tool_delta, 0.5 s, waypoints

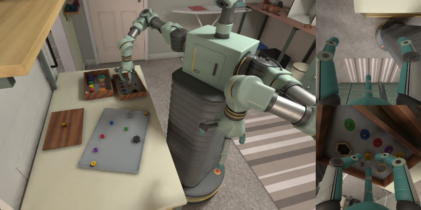R -178 704 1046, 0 100 0, -37 0 93, 38, tips 0 -26 147, 23 14 147, -23 14 147. L 233 524 390, 0 100 0, -69 0 72, 142, tips 0 82 147, 71 -41 147, -71 -41 147. Base. Camera 764, 2 66 75, 100 -3 0

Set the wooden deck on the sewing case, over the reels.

R500500533500500500499i500500500m500500500 L500500500500500500500 B500500500
